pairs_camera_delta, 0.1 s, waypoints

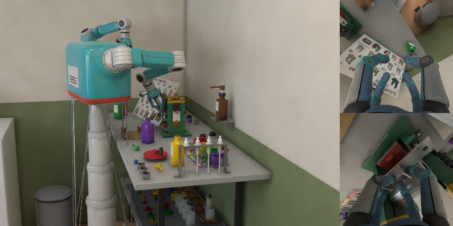R -52 -31 2548, 45 85 28, 86 -49 10, 6, tips 0 -9 123, 31 0 125, 0 10 123, -29 0 125. L -280 -347 2762, -1 98 20, -94 6 -33, 41, tips 0 27 123, 27 0 123, 0 -27 123, -27 0 123. Base. Camera 646, 0 -98 -21

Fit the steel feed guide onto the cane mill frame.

R: position x=+1 y=+4 z=-2 grip=-1 thumb thumb_x=+0 thumb_y=+0 thumb_z=-1 index index_x=-13 index_y=+0 index_z=-4 middle middle_x=+0 middle_y=+0 middle_z=+0 ring ring_x=+13 ring_y=+0 ring_z=-4 | L: position x=+0 y=+0 z=+0 rotation rx=+0.3 ry=+0.5 rz=+0.2 grip=+1 thumb thumb_x=+0 thumb_y=+0 thumb_z=-1 index index_x=+0 index_y=+0 index_z=+0 middle middle_x=+0 middle_y=+0 middle_z=+1 ring ring_x=+0 ring_y=+0 ring_z=+0 | base forward=+0 left=+0 turn_left=+0.0
